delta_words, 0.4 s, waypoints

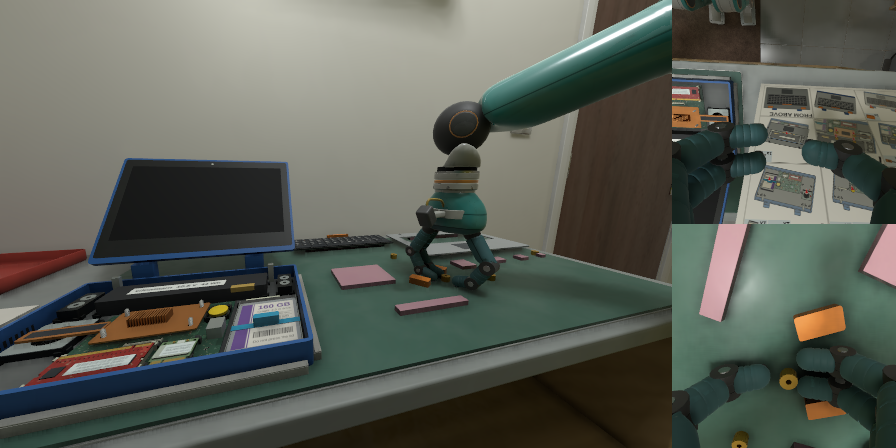R 177 159 339, 0 100 0, -64 0 77, 18, tips 0 -19 129, 12 17 130, -12 17 130. L -400 -85 84, -1 100 0, -97 -1 -25, 24, tips 0 22 129, 12 -20 131, -12 -20 130. Base. Camera 164, 0 18 98, 100 0 0

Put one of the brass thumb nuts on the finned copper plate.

R right 0 tipaway 0 close 3t500503500i500498501m500498500 L right 0 close 1t500501500i500500500m500500500 B500500500
